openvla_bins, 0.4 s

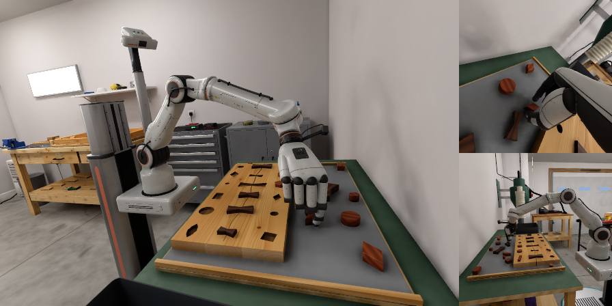R 220 162 613, 11 97 19, 2 19 -98, 16, tips 22 40 176, 22 93 178, 9 61 106, -15 57 94, -30 55 85. Base. Camera 369, -10 -96 -25

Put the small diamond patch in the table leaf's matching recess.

128 128 128 128 128 128 17 127 131 128 128 124 128 128 128 128 128 128 128 128 128 128 128 128 128
